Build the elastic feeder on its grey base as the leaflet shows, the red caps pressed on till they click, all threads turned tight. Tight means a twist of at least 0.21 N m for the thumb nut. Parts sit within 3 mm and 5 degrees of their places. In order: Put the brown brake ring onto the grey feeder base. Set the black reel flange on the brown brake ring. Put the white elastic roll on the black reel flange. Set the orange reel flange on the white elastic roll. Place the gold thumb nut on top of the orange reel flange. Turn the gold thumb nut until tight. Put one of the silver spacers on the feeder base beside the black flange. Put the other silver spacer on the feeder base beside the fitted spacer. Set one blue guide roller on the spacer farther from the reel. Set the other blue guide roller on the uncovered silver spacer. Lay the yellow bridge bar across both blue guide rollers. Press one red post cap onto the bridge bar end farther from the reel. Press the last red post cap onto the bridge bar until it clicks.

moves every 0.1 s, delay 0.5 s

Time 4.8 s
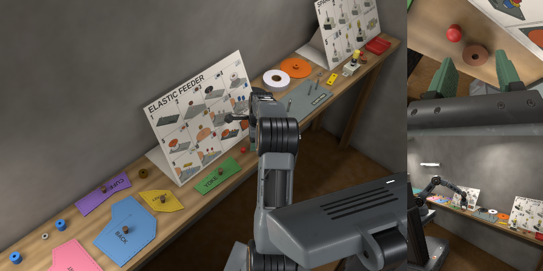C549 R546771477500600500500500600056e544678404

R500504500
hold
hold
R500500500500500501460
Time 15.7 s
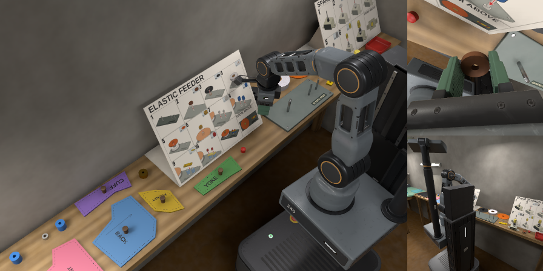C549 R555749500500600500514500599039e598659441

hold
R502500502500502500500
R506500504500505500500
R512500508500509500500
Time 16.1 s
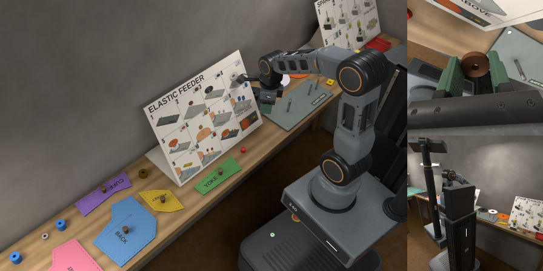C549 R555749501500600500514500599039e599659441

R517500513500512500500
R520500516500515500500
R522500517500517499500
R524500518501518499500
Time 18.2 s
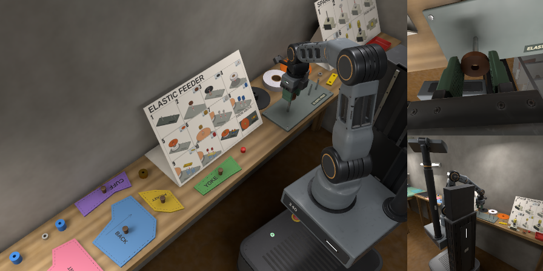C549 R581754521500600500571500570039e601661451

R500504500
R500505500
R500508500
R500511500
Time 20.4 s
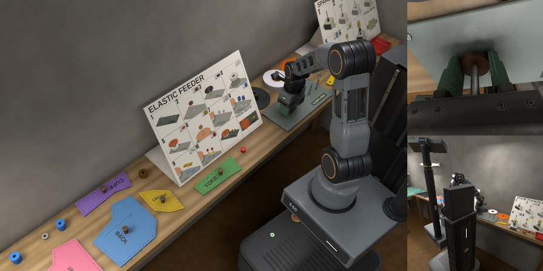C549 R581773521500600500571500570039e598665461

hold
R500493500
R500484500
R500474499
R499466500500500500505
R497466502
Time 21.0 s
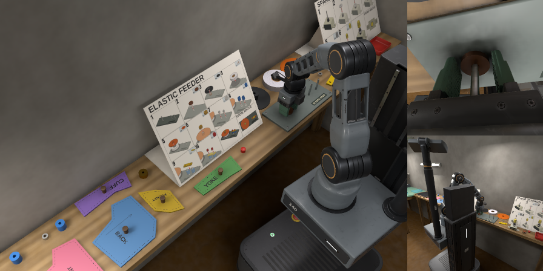C549 R581772521500600500571500570047e598665461

R493472504
R485485509
R476497515
R468506522
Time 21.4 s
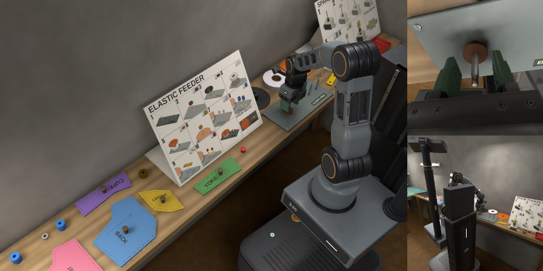C549 R581760521500600501571500570047e600662455

R462510526
R459512527
R460513527
R466514523
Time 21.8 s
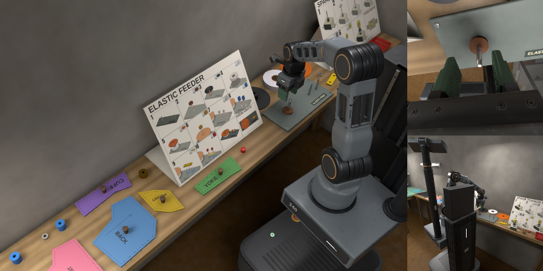C549 R573754526500600500571500570051e598662455

R474515517
R485515510
R494515504
R498509501
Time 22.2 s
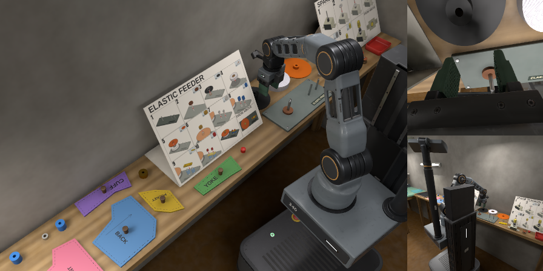C549 R556760537500600500571500570052e589670468

hold
R500500500
hold
R500501500
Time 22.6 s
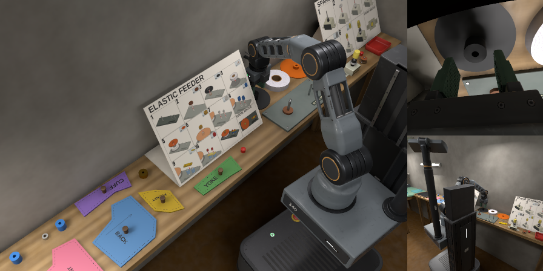C549 R550765541500600500571500570052e584676475

R501505500
R501509500
R500512501
R500514501
R500513500
R500510499
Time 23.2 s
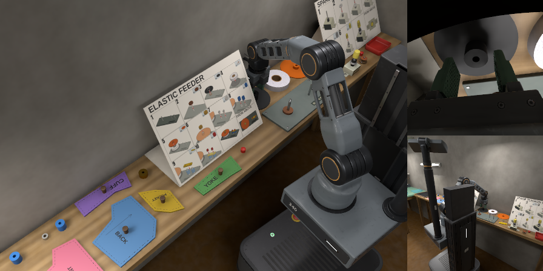C549 R550767541500600500571500570052e584676475

R500505499
R500503500
hold
hold
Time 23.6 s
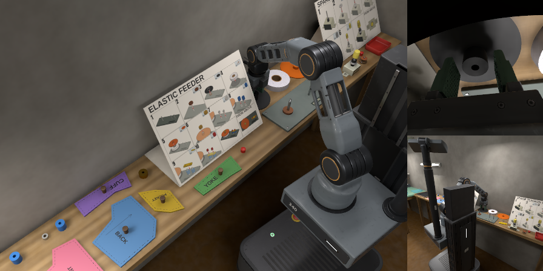C549 R550773541500600500571500570052e583678477

R500499500500500500460
R500499500500500500460
R500500500500500500460
hold
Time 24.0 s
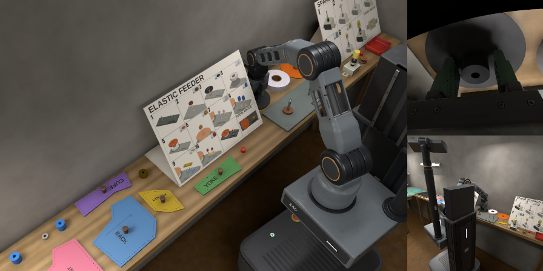C549 R550774541500600500571500570052e582679478

R500500500500500500460
R500500500500500500464
hold
hold
hold
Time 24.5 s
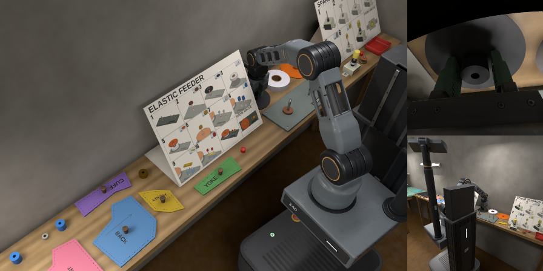C549 R550774541500600500571500570036e582679478

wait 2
R500493500
R501484500
R504472499
R510465498
R523464495
R534467491
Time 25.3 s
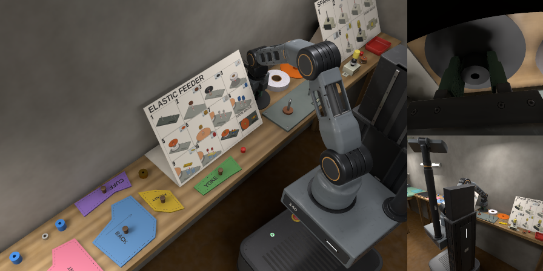C549 R550773541500600500571500570035e583679478

R538470483
R538474476
R535481469
R532488466
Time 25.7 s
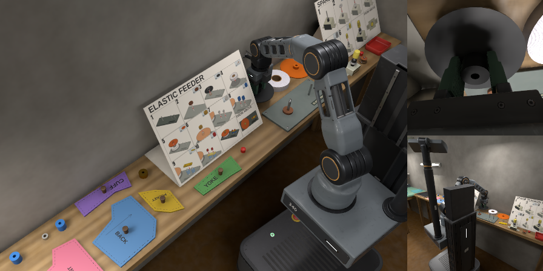C549 R555760540500600500571500570035e588672471

R527497470
R521505479
R512512489
R505514495
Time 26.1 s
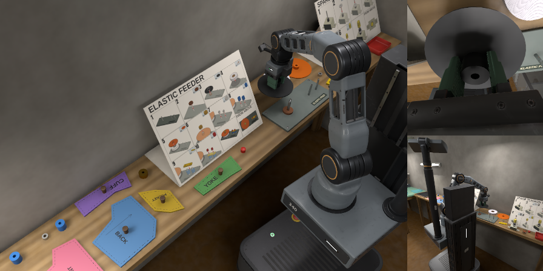C549 R573748528499600501571500570035e597663458

R502509498
hold
R500500500
hold
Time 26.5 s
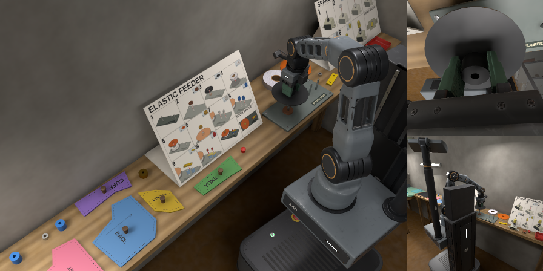C549 R581750521500600500571500570035e601660449

hold
R500502500
R500504500
R500505500
R500504500
R500504500
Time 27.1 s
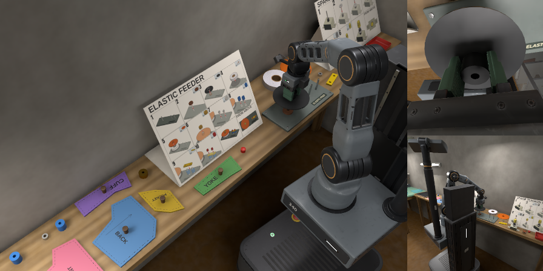C549 R581753520500600500571500570035e601661450

R500505500
R500508500
R500510500
R500514500
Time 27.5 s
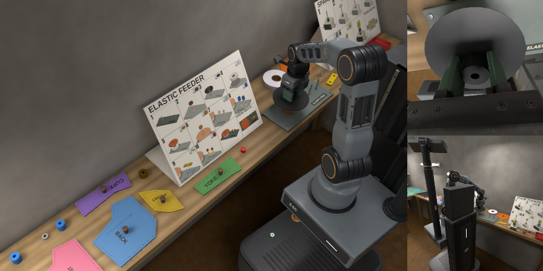C549 R581754520500600500571500570035e601661451

R500518500
R500519500
R500517500
R500513500
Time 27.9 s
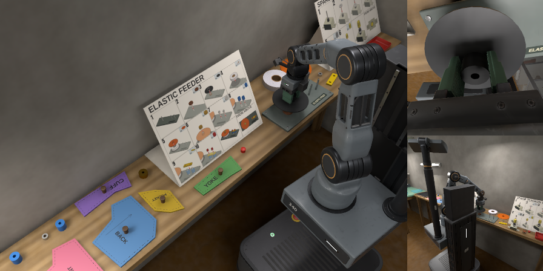C549 R581758521500600500571500570035e600661453

R500510500
R500506500
R500503500
R500501500
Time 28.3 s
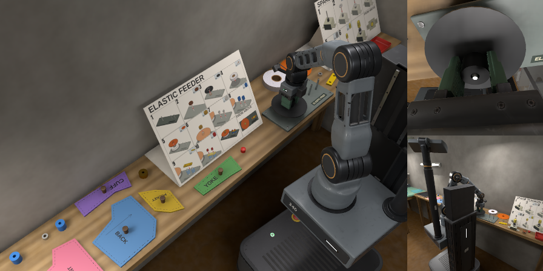C549 R581765521500600500571500570035e599663457

hold
hold
R500500500500500500510
R500500500500500500508
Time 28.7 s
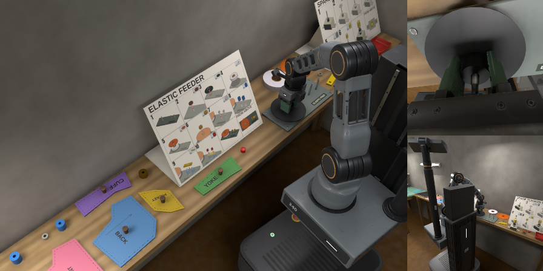C549 R581769521500600500571500570035e599664459

hold
hold
hold
hold
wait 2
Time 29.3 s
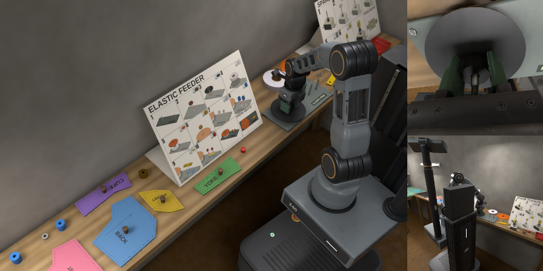C549 R581769521500600500571500570043e599664459

R500494499
R500486499
R500476500
R500470501500500500540
R499469505500500500540
R499474511500500500540
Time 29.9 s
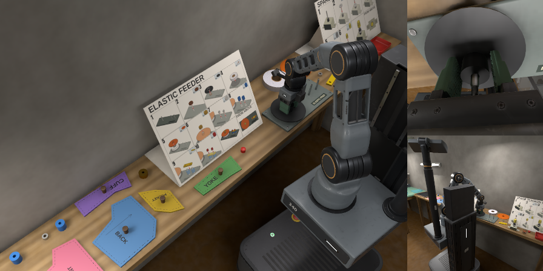C549 R581768521500600500571500570043e599664459

R499486521500500500540
R500497530500500500540
R502507539500500500540
R504513543500500500540
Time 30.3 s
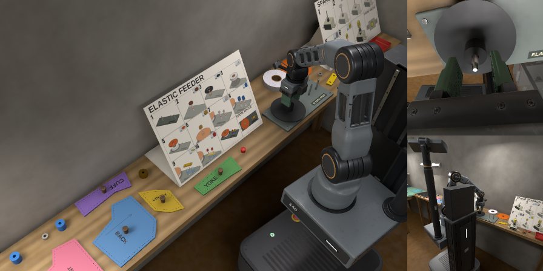C549 R581755522500600501571500570043e601661453

R505516545500500500540
R505518544500500500534
R504520537
R503521528
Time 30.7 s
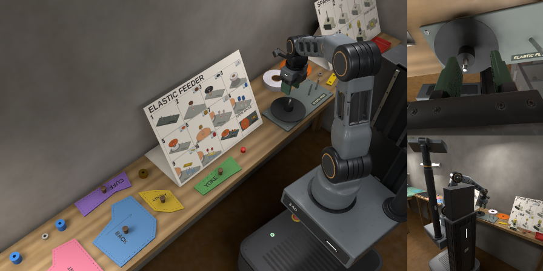C549 R581754534500600500571500570051e599665461

R502518516
R501515506
R500508501
hold
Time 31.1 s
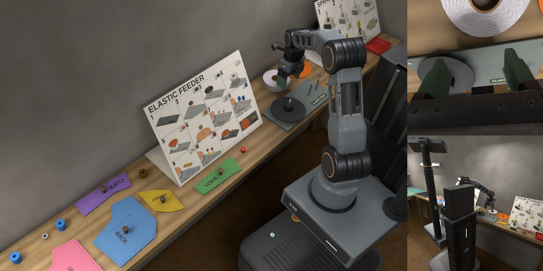C549 R583761552500600499571501570085e598675478

hold
R500502500
R500503500
R500505499
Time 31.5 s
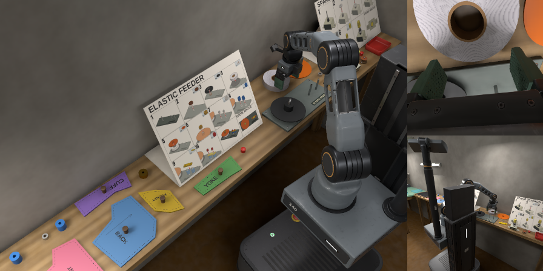C549 R584767557500600500571500570094e597679483

R500507499
R500509500
R500511500
R500511500
R500510500
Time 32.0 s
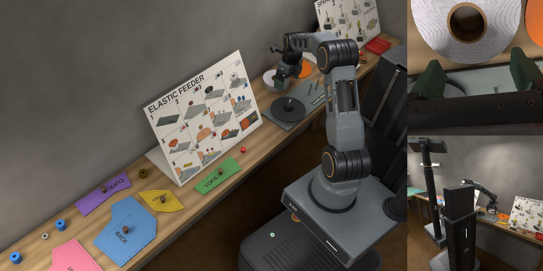C549 R584769557500600500571500570094e597679483

R500507500
R500504500
R500502500
hold
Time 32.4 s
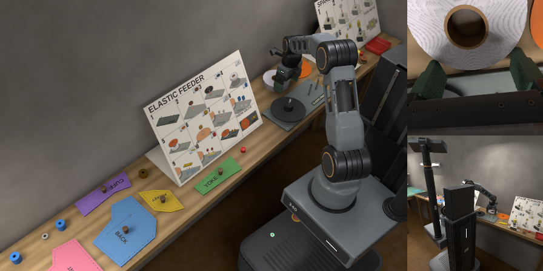C549 R584773557500600500571500570094e597681485

hold
R500500500500500500460
R500500500500500500460
R500499500500500500460
